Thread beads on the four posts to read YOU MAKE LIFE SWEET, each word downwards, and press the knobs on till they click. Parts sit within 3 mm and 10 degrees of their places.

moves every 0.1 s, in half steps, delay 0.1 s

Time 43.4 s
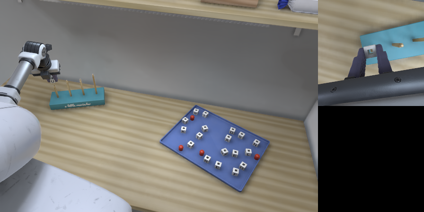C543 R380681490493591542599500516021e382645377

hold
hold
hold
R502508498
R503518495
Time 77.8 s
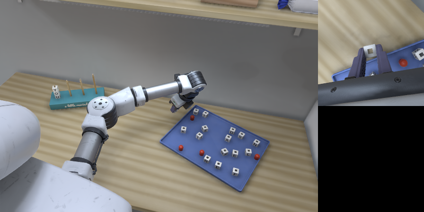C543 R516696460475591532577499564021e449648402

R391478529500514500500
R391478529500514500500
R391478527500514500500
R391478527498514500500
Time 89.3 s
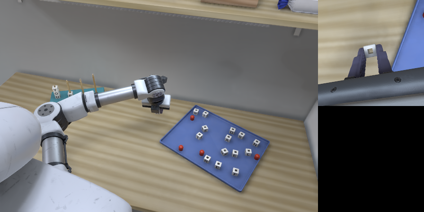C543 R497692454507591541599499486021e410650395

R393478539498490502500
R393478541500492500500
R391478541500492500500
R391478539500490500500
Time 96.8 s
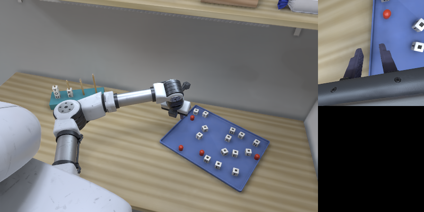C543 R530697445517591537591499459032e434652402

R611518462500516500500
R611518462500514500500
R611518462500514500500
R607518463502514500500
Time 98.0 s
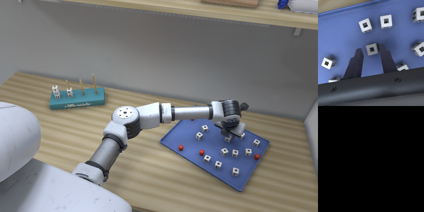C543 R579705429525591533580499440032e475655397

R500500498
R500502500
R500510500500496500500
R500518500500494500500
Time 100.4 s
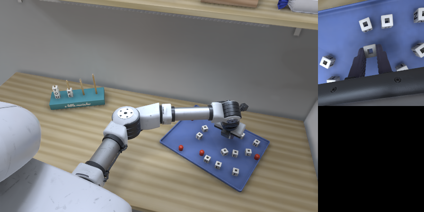C543 R577703429524591533582499443021e472653398

R408466530500490500500e418490520
R393476537500486500500e406494518
R391480537500486500500e409496514
R391484537500486502500
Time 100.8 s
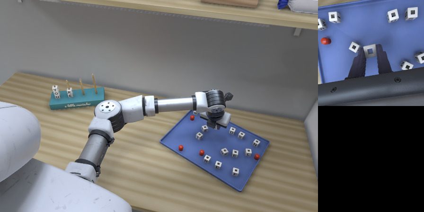C543 R558696436522591536586499449021e453651402

R391486537498486502500
R391486537498486500500
R391484539500486500500
R391484537500486500500
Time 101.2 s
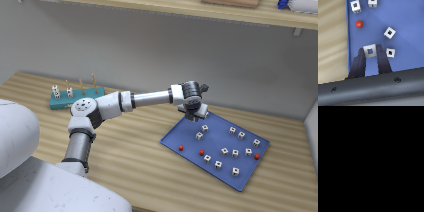C543 R536693443518591537591499458021e435650402

R391484537500488500500
R391484537500488500500
R391484537500486502500
R391484537498486502500
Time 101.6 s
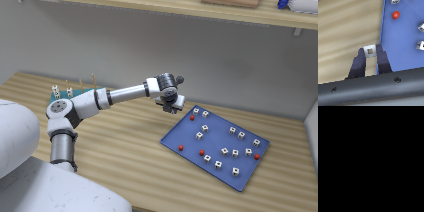C543 R513690451515591539594499466021e417648398

R391484537498486500500
R391484537500486500500
R391484537500486500500
R391484537500486500500e444500469
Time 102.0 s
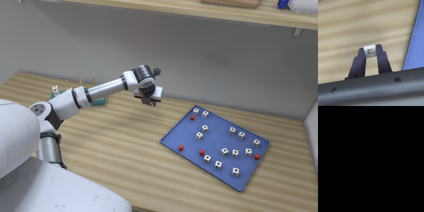C543 R490686459511591540597499476021e404647392

R391484537500486500500e448502470
R391484537500486502500e452502470
R391482537500486502500
R391486537500486500500
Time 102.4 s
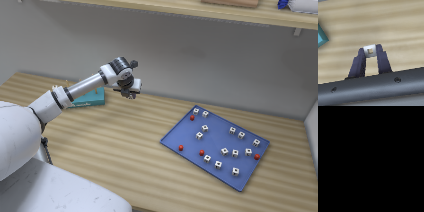C543 R467683467506591541599499486021e394648386

R391482539500486500500
R391484537500486500500
R390484535500486500500
R391486537500486500500
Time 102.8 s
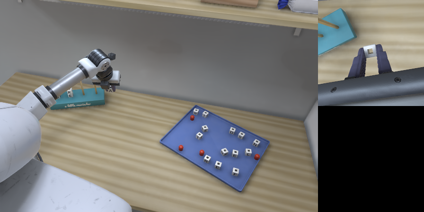C543 R444679475503591541600499496021e387646381

R391484537500486502500
R393484537500486502500
R391486537502486500500
R392490535502488500500
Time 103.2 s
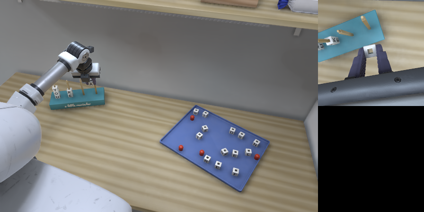C543 R422676483498591541600499506021e385645379

R398494534500488502500
R414498529500490502500
R429504524500492500500
R448506517500494500500
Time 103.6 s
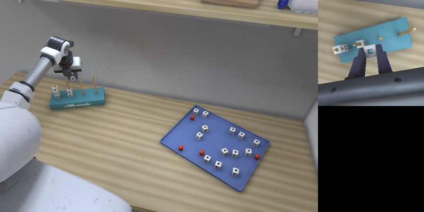C543 R402675489495591541599499514021e386644380

R466506512
R483502507
hold
hold
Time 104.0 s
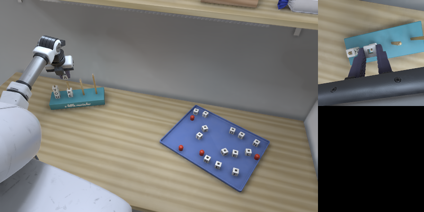C543 R395676492494591541599499516021e387644381

hold
R500518500
R500534500
R500536500
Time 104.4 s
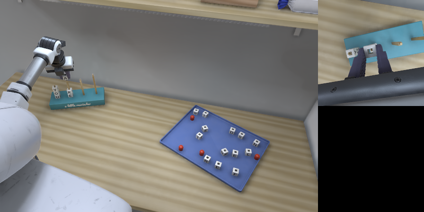C543 R395680492494591541599500516021e386646380

R500522500
R500510500
R500504500
hold
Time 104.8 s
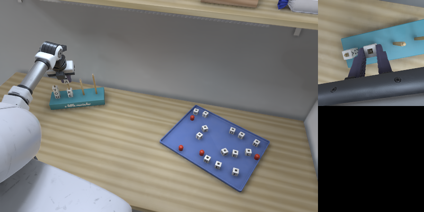C543 R395683492494591541599500515021e386647380

hold
R500512500
R500526500
R500538500
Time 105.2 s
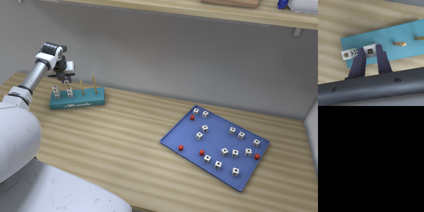C543 R395685492494591541599500516021e386648380

R500540500
R500536500
R500526500500500500511
R500512500
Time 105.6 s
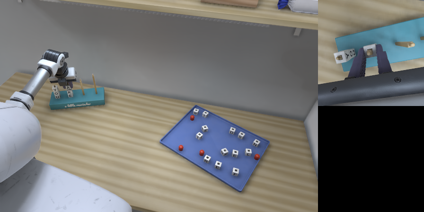C543 R395692492494591541599499516021e385652379

hold
hold
hold
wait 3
R500478500
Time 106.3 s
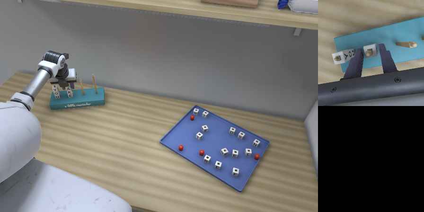C543 R395693492494591541599500516032e385652379

R500454500
R502434500
R508432497500500500497
R526444487e502480500
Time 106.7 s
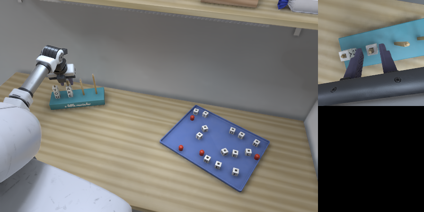C543 R396683492494591541599500516032e386646380

R551464477
R577488466500498500500
R594502457500496500500
R604514454500496500500
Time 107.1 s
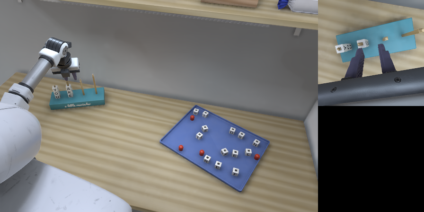C543 R408677486493591541599500517029e384645378

R603518452500496500500
R603520452
R602518454500496498500
R604518454
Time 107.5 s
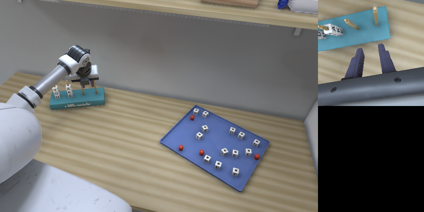C543 R429680476492591541598500519029e385646379

R604518454498496500500
R604518454498496500500
R604518454
R604518454500498498500e538510530
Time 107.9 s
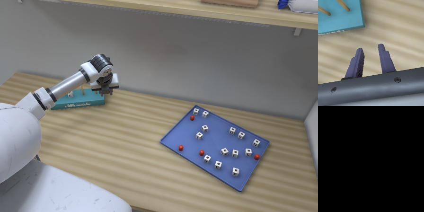C543 R451684466491591540598499522029e390646383

R604518454500496500500
R604518454500496500500
R603520452500496500500
R603518452
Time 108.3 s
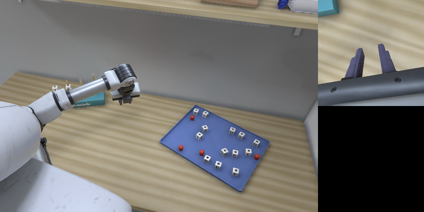C543 R472688456491591540597499524029e401647391

R601518452500496500500
R602518454
R604518454500496500500
R604518454
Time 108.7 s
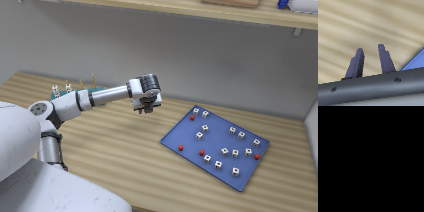C543 R493692446490591540596499527029e416647397

R604518454498496500500
R602520454
R603520452500496500500e592496515
R604518454502496498500e593480508
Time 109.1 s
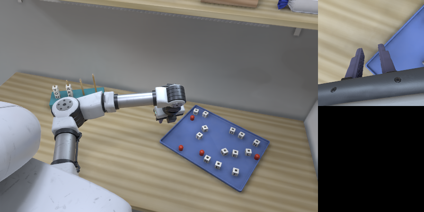C543 R515696436488591539596500529029e435648402

R604516454500496498500e596488504
R602516454500496500500
R603518452
R603518452500498500500
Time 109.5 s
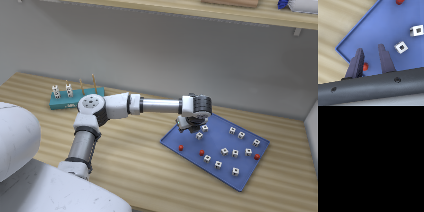C543 R536699426487591539595500533029e456647402

R601518452500496498500
R600518454
R596516457500496500500
R583514463
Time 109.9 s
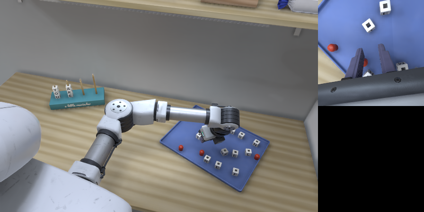C543 R557703417487592538594499535029e478649396

R568512470
R547508478502500498500
R532506484
R515502493
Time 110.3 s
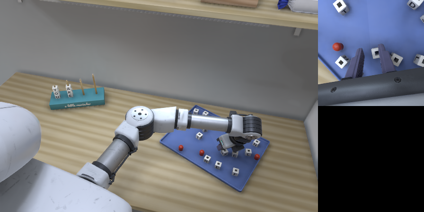C543 R570705411486591538593499536029e488650391

R506500497500500500500
R500500500
hold
R500502502
R500510500
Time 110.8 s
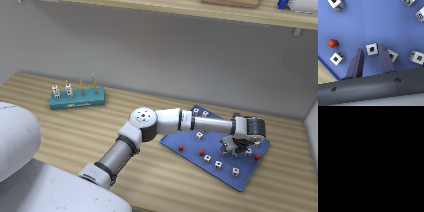C543 R572706410486591538593499536029e489650391

R500518500
R500526500
R500528502
R500524500
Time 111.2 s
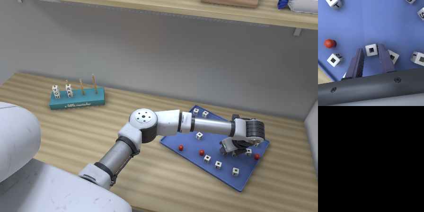C543 R572710410486591538593499536029e489653391

R500516500
hold
hold
R500500500500500500471
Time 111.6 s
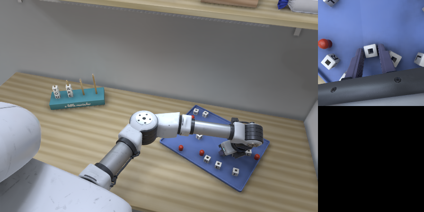C543 R572712410486591538593499536029e489654391

hold
hold
hold
hold
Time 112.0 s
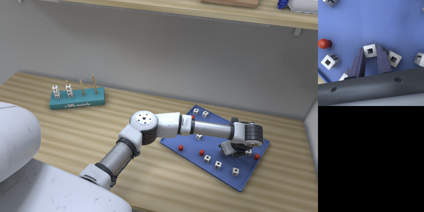C543 R572712410486591538593499536021e489654391

hold
R500478500
R498454502
R485440509
R464444516
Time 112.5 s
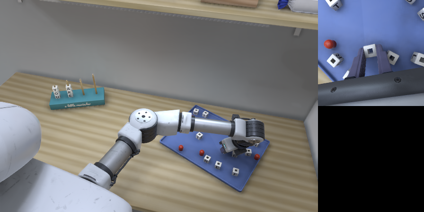C543 R571705411486591538593499536021e488650392

R436454529500502500500
R411464540e413470535
R398474546500502500500e396460532
R395480549498504500500
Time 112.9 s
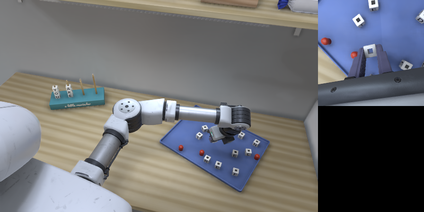C543 R554697418487591539594498535021e471643398

R395484549498504502500
R395484549500504502500
R396486546500504500500
R396484546
